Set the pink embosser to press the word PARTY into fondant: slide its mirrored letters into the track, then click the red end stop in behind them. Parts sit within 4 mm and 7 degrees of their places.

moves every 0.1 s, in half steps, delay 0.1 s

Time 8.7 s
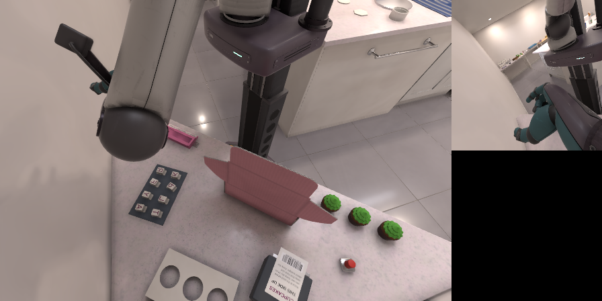C556 R442568339420536547553507585032t515514624i515579625m506544574r490540567l478539560e501489344

R509526508471526523500t500510500i500488500
R509528508471526523500t500509500i500495500
R509528508471526523500t500502500i500496500
R509528506471526523500t500502500
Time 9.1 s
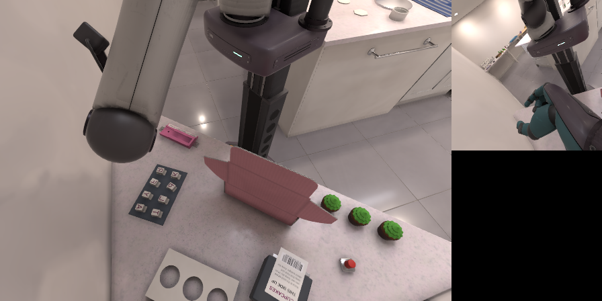C556 R444573340423534554563529572019t515523624i515570625m506543574r490540567l478539560e500490344

R511528506469524523500t500503499i500495499r500500499
R511528506469524523500t502520495i503480495m500500498r500500497l501500498
R511528506468524520500t501507499i501493499m500500499r500500499l501500499
R511528504468524520500t501519495i502483495m500500498r500500498l500500498e507492505
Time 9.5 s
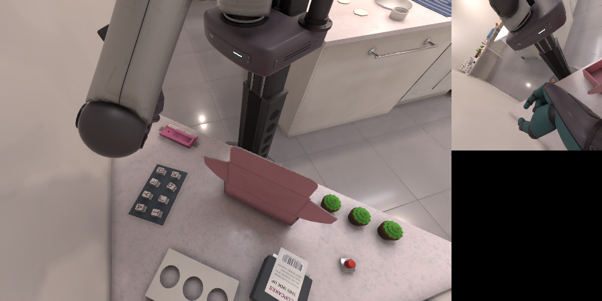C556 R446578341426534558567548557000t516535622i517557623m506543573r490540565l479539559e500489345

R511528504468524520500t499490503i498512503m500500501r500500501l500500501
R511530504468522520500
R511530506466522520500m500500502
R511530504466522520500
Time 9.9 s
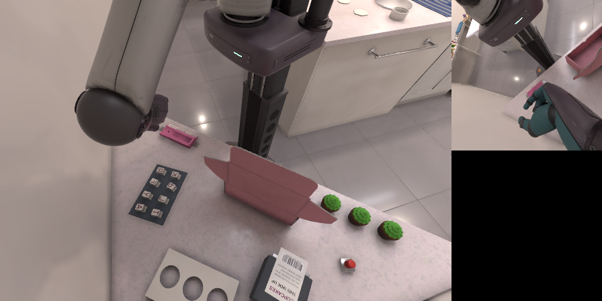C556 R448583341430536562566566536013t515527625i516567625m506543574r490540566l479539559e502486346

R513530505466522520500
R514532503466520518500
R514532503464520517500
R512534502462520517500
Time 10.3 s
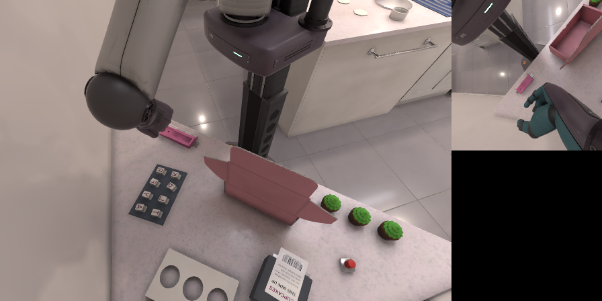C556 R450590341434541562560579512016t515525625i515568626m506543574r490540566l479539559e503483349

R512534502462520517500
R512534502462520515500
R514534503462518515500
R514536501460518515500
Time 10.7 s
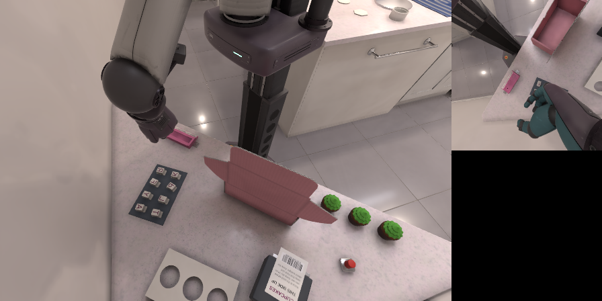C556 R452596341437549560552584487016t515525625i515568626m506543574r490540566l479539559e505480352

R514538501460518515500e520488510
R512540500461518513500e517492505
R511540498459518510500e513496505
R509542496459516510500e506496503
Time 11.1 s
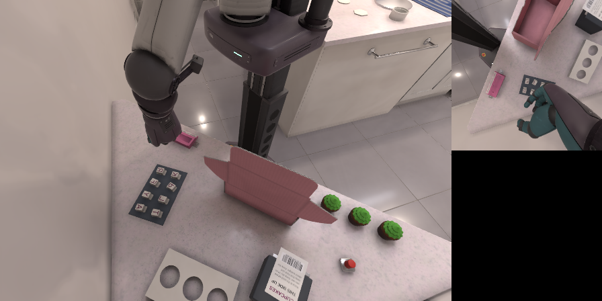C556 R455604340439557555542582461016t515525625i515568626m506543574r490540566l479539559e508478353

R509542496460516508500e500500502
R507544495458516506500
R505546495458518504500
R502546492458518504500
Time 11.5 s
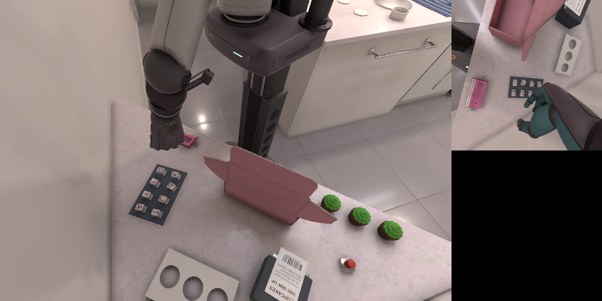C556 R456612338441567545533571438016t515525625i515568626m506543574r490540566l479539559e507479353

R498548489459518502500
R494550489458518498500
R488552488458518496500
R482550486459518492500
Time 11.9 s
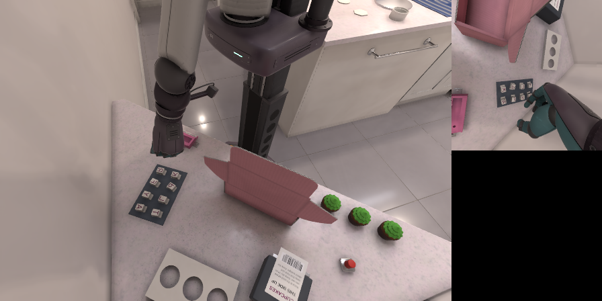C556 R455623335447578532523550417016t515525625i515568626m506543574r490540566l479539559e494482352

R479548484461518490500
R475544483463518489500
R475538483468518488500
R482526488480512490500
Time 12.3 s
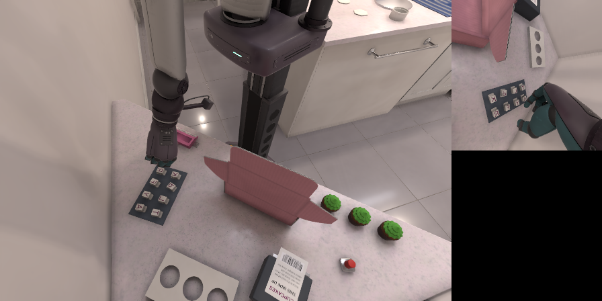C556 R452631331454586522517532407016t515525625i515568626m506543574r490540566l479539559e473489356

hold
hold
R502498502498500500500
hold
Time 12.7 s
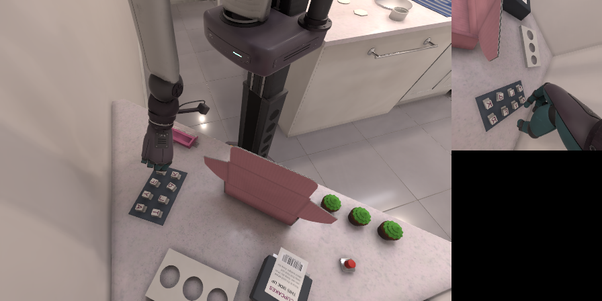C556 R451632330457588519515528405016t515525625i515568626m506543574r490540566l479539559e468490357

hold
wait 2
R501498504
R501498506
hold
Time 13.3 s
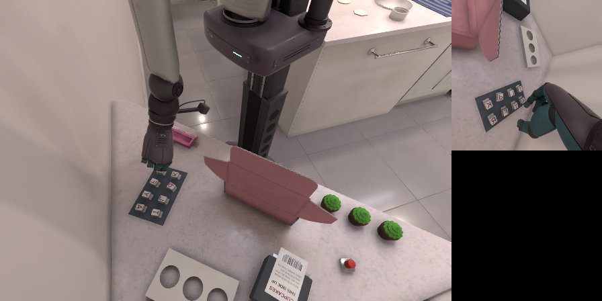C556 R451632331457588519515527405016t515525625i515568626m506543574r490540566l479539559e468490358

hold
hold
R486508497495508495500
R473518491490516488500
R460528486485524481500
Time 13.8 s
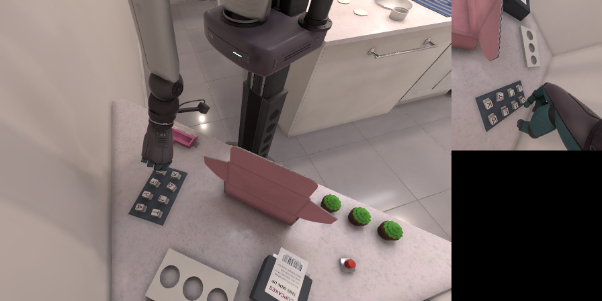C556 R449634330460590518512525404016t515525625i515568626m506543574r490540566l479539559e464492359

R454532483482528478500
R453532481482528476500
R451532480482528476500
R451532480482528478500
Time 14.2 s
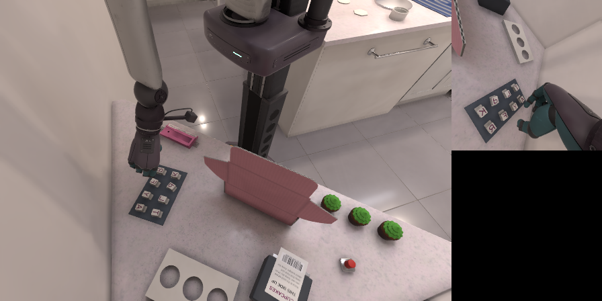C556 R442639327474595515500516401016t515525625i515568626m506543574r490540566l479539559e448500369

R451532480480530478500
R453534481480530478500
R453534481482528478500
R458532484484526479500
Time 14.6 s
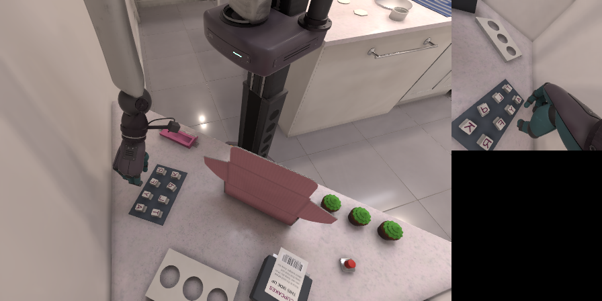C556 R434646322490599507483505402016t515525625i515568626m506543574r490540566l479539559e436512380

R468528488485522483500
R483520495490514490500
hold
hold
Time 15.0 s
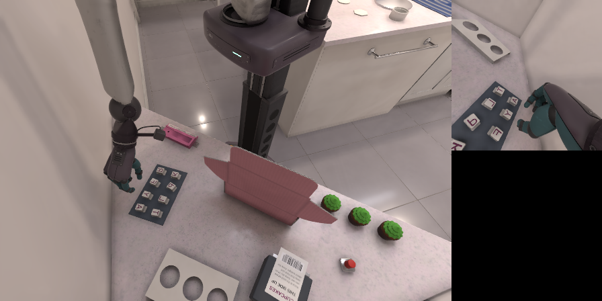C556 R429650320500600500472500404016t515525625i515568626m506543574r490540566l479539559e430520388

R500498502500500500500
R500498502
hold
R504502501
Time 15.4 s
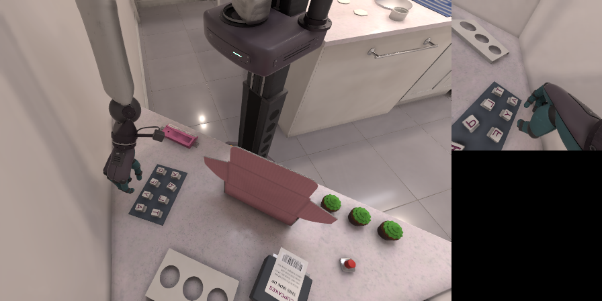C556 R429650320500600500472500404016t515525625i515568626m506543574r490540566l479539559e430520388

R511524498
R519548496
R522568494e491568484
R521576496e490578488
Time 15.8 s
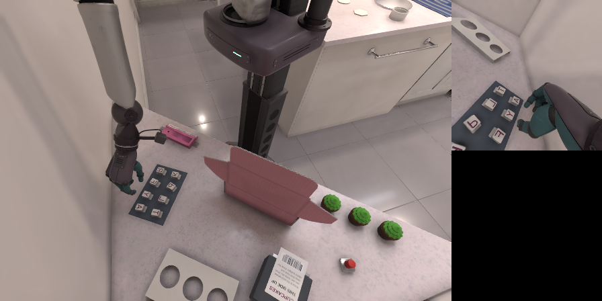C556 R431656319500600500472500404016t515525625i515568626m506543574r490540566l479539559e430527385

R515568499e494570491
R508552500
R504530501
hold
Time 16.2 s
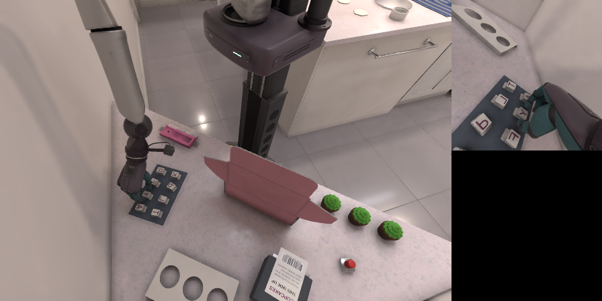C556 R433667318500600500472500404016t515525625i515568626m506543574r490540566l479539559e429537384

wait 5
R500498500
hold
hold
hold
Rt500507500i500495500
hold
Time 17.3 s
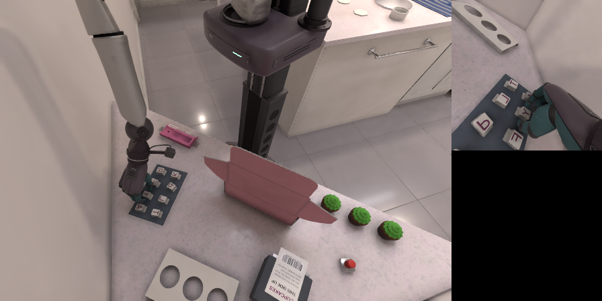C556 R433668318500600500472500404016t515525625i515568626m506543574r490540566l479539559e429537384

Rt500507500i500494500
Rt500506500i500494500
Rt500502499i500498499
Rt500506498i501494498m500500499r500500499l500500499
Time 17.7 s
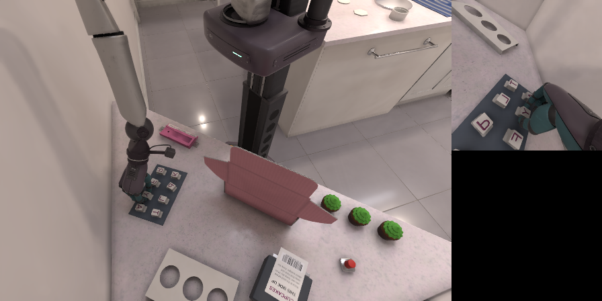C556 R433668318500600500472500404007t515531625i515563626m506543574r490540566l479539559e429537384

R502496502t500510497i501491497m500500497r500500497l501500497
R502482502500504500500
R501464504500510500500m500500497r500500497
R499454516500522500500t501509497m500500497r500500497l501500498
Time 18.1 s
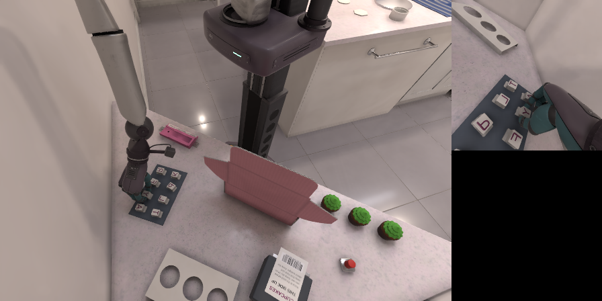C556 R433664319500600500468500405006t515532625i515563625m506544571r490540563l479539557e429534383

R498452532500534500500m500500497l501500498
R494454550500542500500
R494458560498546498500m500500497r500500497l500500498
R493466570500548498500
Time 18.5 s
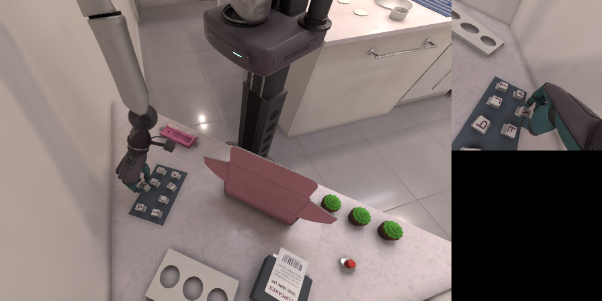C556 R432657325500600500448500414006t515533624i515563625m506544569r490540560l479539555e431524382

R494472574500548498500
R493476578500546500500i501491497m500500497r500501498l500501498
R493480580500546500500e494482529
R495484580500546500500e495488527
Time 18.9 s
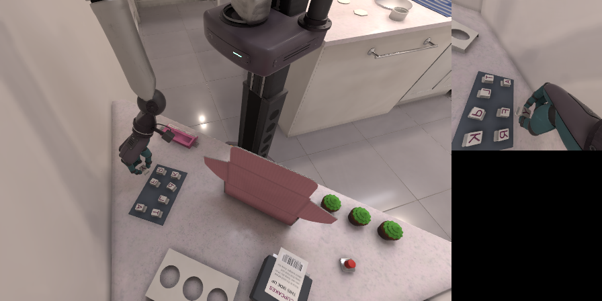C556 R431653339501600499426500433006t515532624i515563625m506544565r490541558l479540552e431519386

R495488580502546500500m500501498r500501499l500501499e492494529
R497492581502546500500e493498527
R497496581502548498500
R497500581500548498500r499501499l500501499
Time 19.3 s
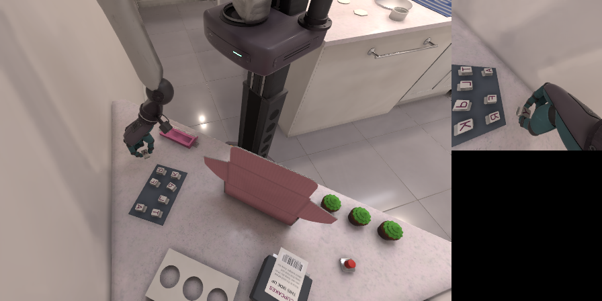C556 R430651355501600499408501461006t515532624i515563625m506545563r490541557l478541551e430518392

R497502581500546500500
R499506579502546500500
R501508578502546500500
R504510576502548500500
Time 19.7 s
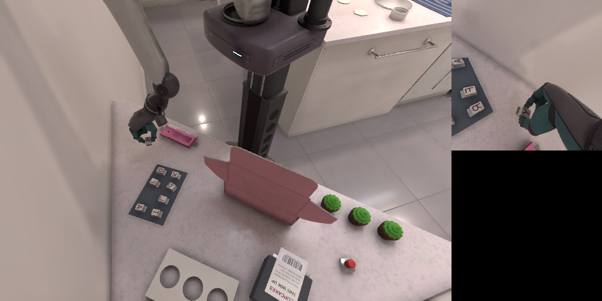C556 R429652367501600499401501485006t515532624i515563625m506545563r490542556l478542551e428520397

R504512576502548500500e489528535
R504516574502546500500e490530533
R507520571502546500500e489534535
R509524567502546502500e488536530
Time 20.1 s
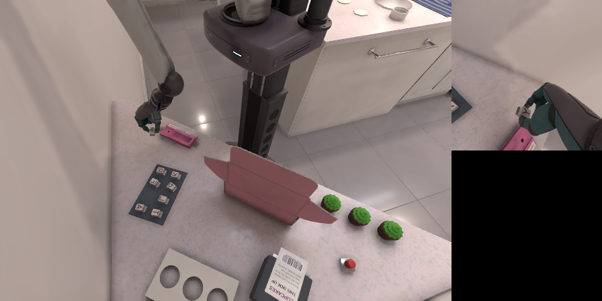C556 R430655380501600500401501514006t515532624i515563625m506545563r490542556l478542551e426525403

R510526563500546500500e490536529
R510526553500546500500e493540523
R508526542502542500500
R507518526502528500500
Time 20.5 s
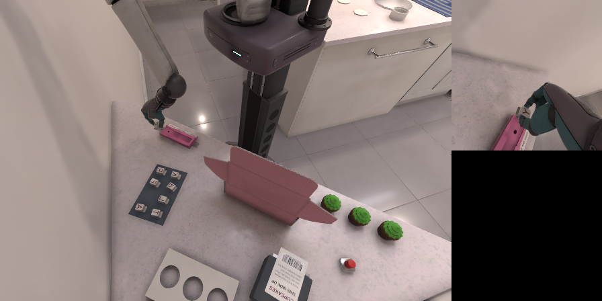C556 R432660390501600500410501543006t515532624i515563625m506545563r490542556l478542551e424532408

hold
hold
R502500500
hold
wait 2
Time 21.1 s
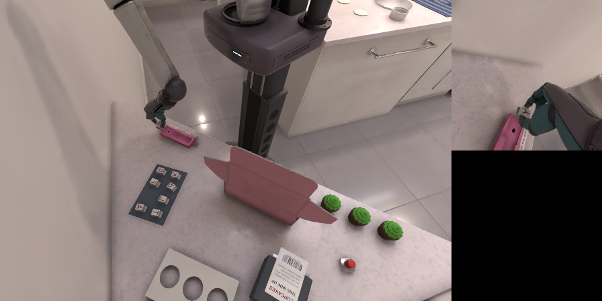C556 R432661391500600500411500546006t515532624i515563625m506545563r490542556l478542551e424533408

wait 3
R504506501
R504514501
R504518501
R504516501
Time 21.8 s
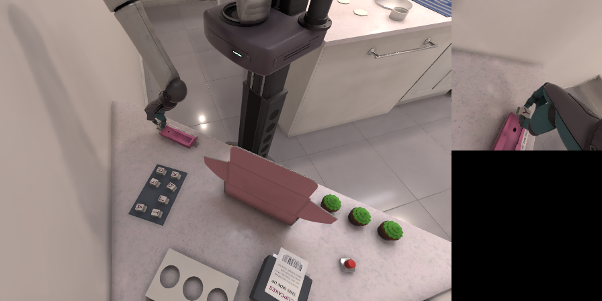C556 R432663391500600500411500546006t515532624i515563625m506545563r490542556l478542551e424535408

R506514503
R506512503
R506510503
R508508502
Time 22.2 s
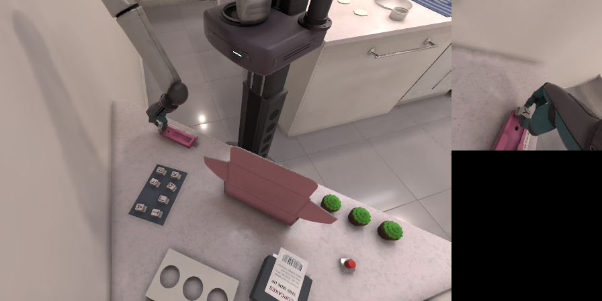C556 R433666391500600500411500546006t515532624i515563625m506545563r490542556l478542551e424538407

R515504497
R522502490
R532500484
R541500479
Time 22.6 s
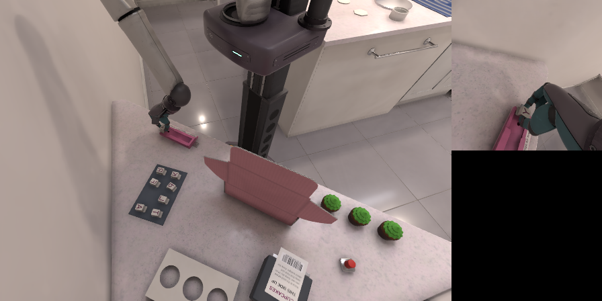C556 R436666390500600500411500546006t515532624i515563625m506545563r490542556l478542551e424540405

R547500477e503526476
R549500477e502528478
R547498477
R549498477
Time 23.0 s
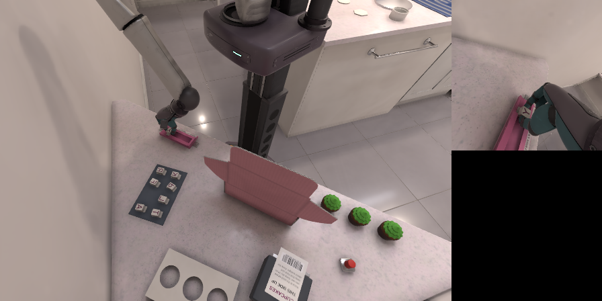C556 R444666386500600500411500546006t515532624i515563625m506545563r490542556l478542551e425545401

R549498477
R547500477t502509498r500501500
R538500483
R525500488
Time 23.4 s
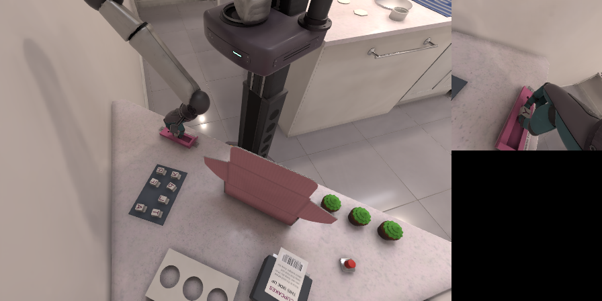C556 R452666381500600500411500546007t515532624i515563625m506545563r490543556l478542551e426549396

R513500494
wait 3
Rt501504499i501496499
Rt500499500i500499500
Rt500498500i500502500
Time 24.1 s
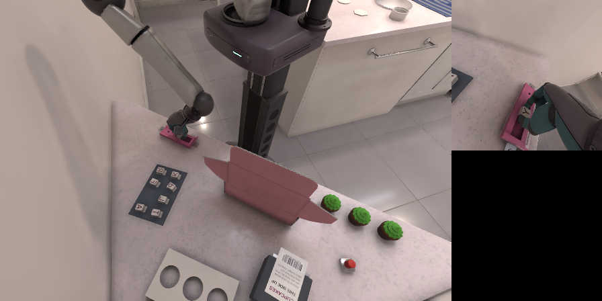C556 R454666381500600500411500546008t515531625i515564625m506545563r490543556l478542550e426550394

Rt500496500i500504500
Rt500496500i500505500
Rt500495500i500503500m500500501r500500501l500500501
Rm500499505r500499502l500498504
Rm500498507r500498506l501497504
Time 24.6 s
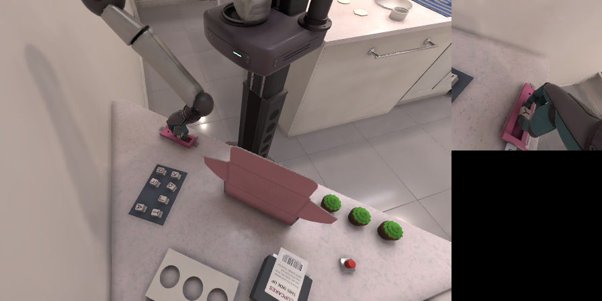C556 R454666380500600500411500546015t515526625i515568625m506545565r490543557l478541552e426550394

R502490502500498502500m500498508r500499504l501499503
R500476500500494502500m500500505l501498503
R500464492500484500500m500501503r500498503l501499503e498466498
R496460481498472500500m500500502r500498504e500454492
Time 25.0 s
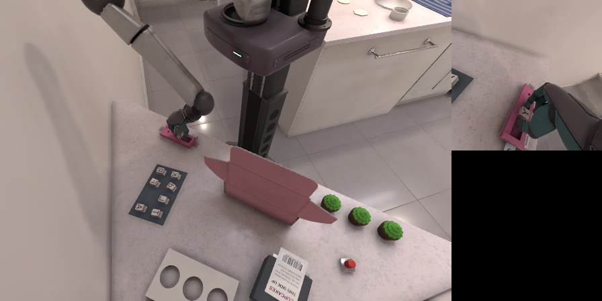C556 R454664380500600500410500544015t515525624i515568625m506543572r490541561l479539556e426547394

R494460466498460500500m500500502
R492462456498456500500r500500502l500500502
R492466447500454500500e507446473
R491468443500454500500r500501501e509446475
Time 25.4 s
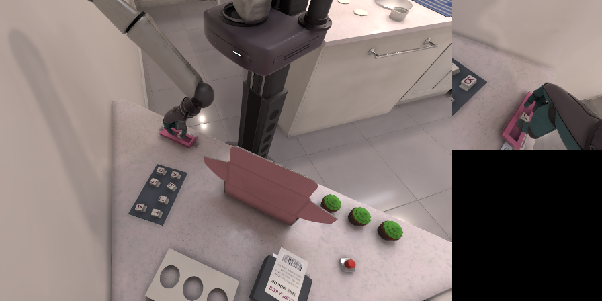C556 R452657374500600499402500522015t515525624i515568625m507543574r490539565l479538558e427538390

R489472439500454500500l500501501e510450478
R488474437498454500500
R488478435498454500500
R489480433498454500500
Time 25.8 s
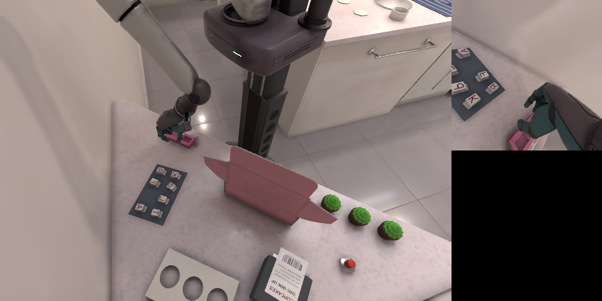C556 R450652361501600500401501490015t515525624i515568625m507543574r490540566l478539559e429529386

R489482431498454500500
R489484431498454500500
R489486429498454502500
R489488429498454502500
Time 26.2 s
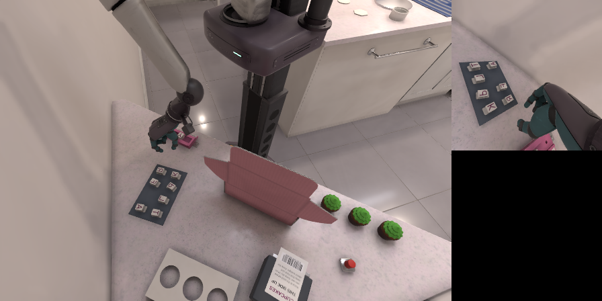C556 R448650350501600499406501465015t515525624i515568625m507543574r490540566l478539560e432522382

R490492427500454500500
R490494427500454500500e513478486
R492496425500454500500e511486488
R490496425498454502500e508490489
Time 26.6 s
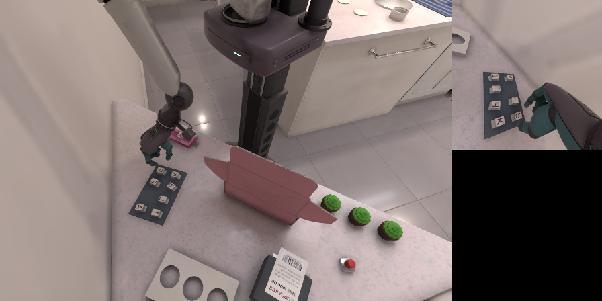C556 R446648337501600500420501440015t515525624i515568625m507543574r490540566l478539560e435518378

R490500425498454502500e509494483
R490502427498454500500e507500485
R490506427500454500500e505506485
R490508427500454500500e502512488
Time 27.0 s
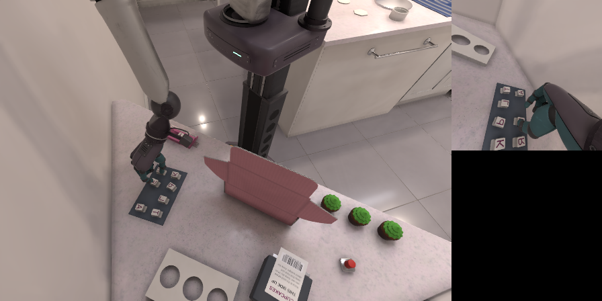C556 R444649321501600500443500418015t515525624i515568625m507543574r490540566l478539560e436517375

R492510427500454502500e500520488
R491512429500456502500
R492514437500456502500
R492518446500458500500
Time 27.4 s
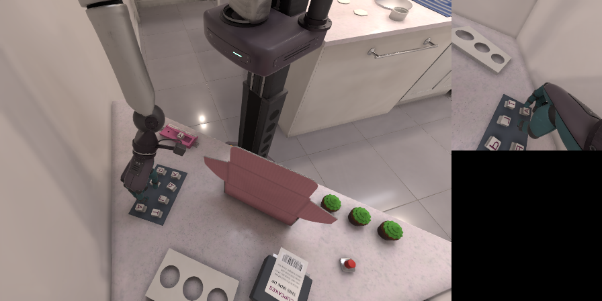C556 R442651310500600500465500406015t515525624i515568625m507543574r490540566l478539560e436521373

R495514462500466500500
R496508481
R499502496498492500500
hold
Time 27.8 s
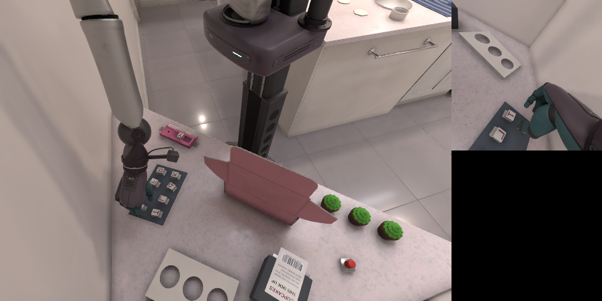C556 R441653303500600501483501402015t515525624i515568625m507543574r490540566l478539560e435525374

hold
hold
R508520502
R514540501
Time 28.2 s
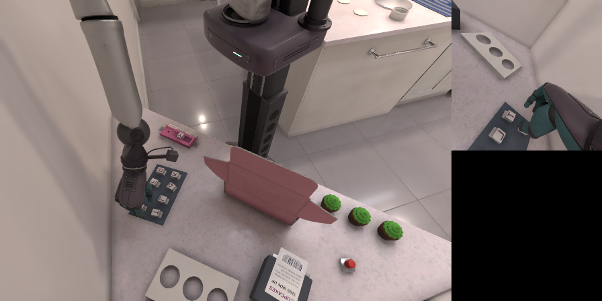C556 R441654303500600500483500401015t515525624i515568625m507543574r490540566l478539560e434526374

R518558501
R514560501
R510554502
R504542503
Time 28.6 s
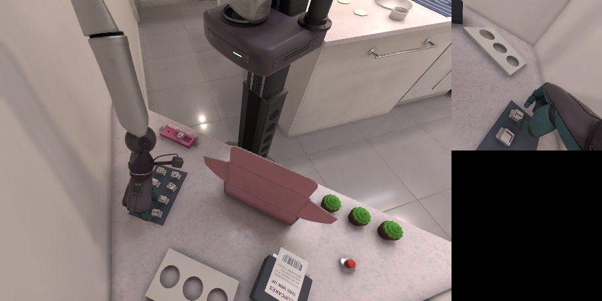C556 R444664303500600500483500401015t515525624i515568625m507543574r490540566l478539560e434536372

R502524502
R500510502
hold
hold
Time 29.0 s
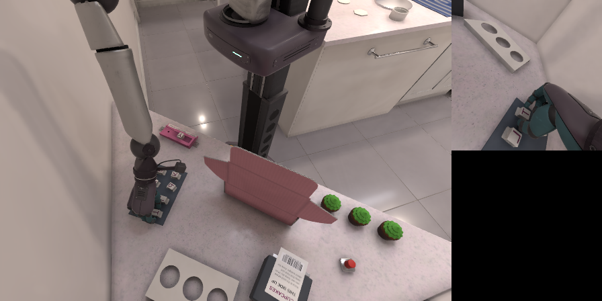C556 R444668303500600500483500401015t515525624i515568625m507543574r490540566l478539560e434539372

hold
Rt500505500i500496500
hold
Rt500505500i500495500
Rt500505500i500495500
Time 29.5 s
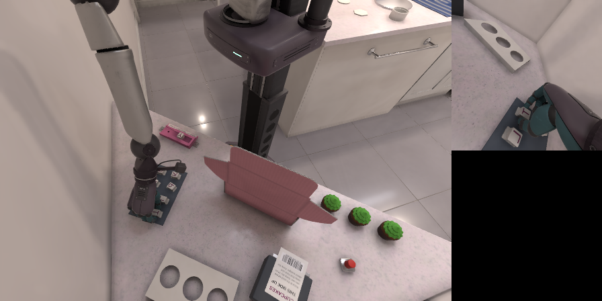C556 R444668303500600500483500401009t515530625i515564625m507543574r490540566l478539560e434539372

Rt500504500i500495500
Rt500501500i500499500
Rt500505498i501495498m500500499r500500499l501500499
Rt500509497i501491497m500500497r500500497l501500497
R502490502500502500500
